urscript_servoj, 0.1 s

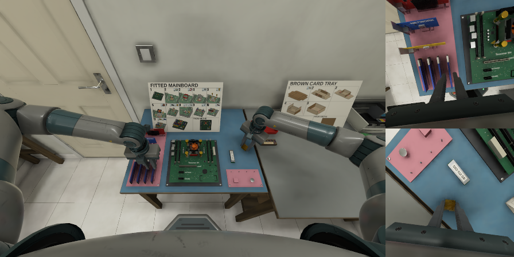R joints 54 50 -77 103 -116 80 103, 546 -307 17, 0 0 -100, 78 63 0, 31. L joints 78 45 -111 132 -117 74 -87, 403 199 77, 0 0 -100, 1 -100 0, 22. Torso joints 804. Base. Head 0 52. Camera 131 -1 722, 61 0 -79, 0 -100 0
servoj([0.9434, 0.8767, -1.3476, 1.7909, -2.0183, 1.3934, 1.7975]) # right
rq_move(193) # right
servoj([1.3649, 0.7887, -1.9442, 2.3095, -2.0448, 1.2975, -1.5205]) # left
rq_move(212) # left
set_torso([0.804])
set_base([0.000, 0.000, 0.0000])
set_head([-0.0011, 0.9059])

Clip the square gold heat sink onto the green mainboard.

servoj([0.9635, 0.8823, -1.3421, 1.8276, -2.0029, 1.4238, 1.7995]) # right
rq_move(255) # right
